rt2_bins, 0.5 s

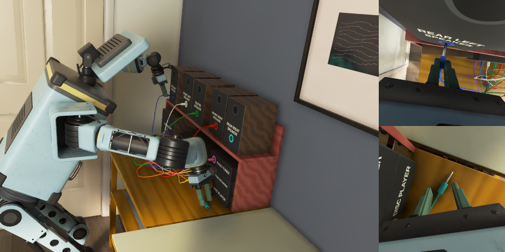R 557 -318 787, 20 -32 -93, -85 -53 0, 43. L 612 385 1050, 37 -3 -93, -7 -100 0, 11. Base. Camera -69 -1401 1537, 41 85 -33, 91 -40 9

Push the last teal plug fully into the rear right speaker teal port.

0 128 128 118 128 128 128 154 134 128 128 128 128 128 254 128 128 128
